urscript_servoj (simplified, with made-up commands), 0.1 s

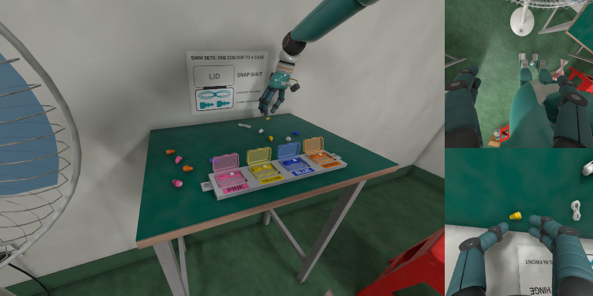R joints 78 80 -107 45 137 -55 -111, 490 -653 44, 20 4 -98, 19 98 8, 33, tips 0 -26 146, 12 24 146, -12 24 147. L joints 152 79 -109 138 -49 76 -15, 259 169 317, 0 0 -100, 0 -100 0, 126, tips 0 75 145, 12 -74 147, -12 -74 147. Torso joints 472. Base. Head -45 31. Camera 172 -64 247, 61 -61 -51, -71 -71 0
right: servoj([1.3700, 1.3997, -1.8697, 0.7934, 2.3959, -0.9560, -1.9339])
right: rq_move(188)
right: set_thumb([0.000, -0.026, 0.146])
right: set_index([0.012, 0.024, 0.146])
right: set_middle([-0.012, 0.024, 0.147])
left: servoj([2.6585, 1.3862, -1.8970, 2.4043, -0.8633, 1.3245, -0.2584])
left: rq_move(0)
left: set_thumb([0.000, 0.075, 0.145])
left: set_index([0.012, -0.074, 0.147])
left: set_middle([-0.012, -0.074, 0.147])
set_torso([0.472])
set_base([0.000, 0.000, 0.0000])
set_head([-0.7859, 0.5397])

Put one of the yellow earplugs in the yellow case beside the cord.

right: servoj([1.3635, 1.3957, -1.8668, 0.7864, 2.3964, -0.9502, -1.9362])
right: rq_move(187)
right: set_thumb([0.000, -0.025, 0.145])
right: set_index([0.012, 0.025, 0.146])
right: set_middle([-0.012, 0.025, 0.147])
set_base([0.000, 0.000, 0.0001])
